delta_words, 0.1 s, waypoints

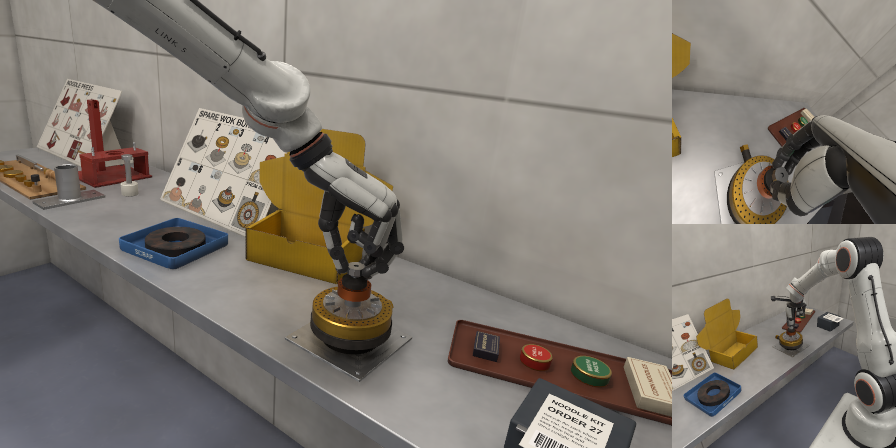R 56 338 710, 1 100 2, 100 -1 3, 19, tips 21 46 176, 35 84 178, 9 87 178, -14 61 80, -31 59 72. Camera 1285, 3 36 93, 100 -7 0

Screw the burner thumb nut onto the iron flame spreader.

R left 1 up 1 near 1 tipnear 1 cw 8 close 14t502520493i497486495m499489496r500500500l501500500
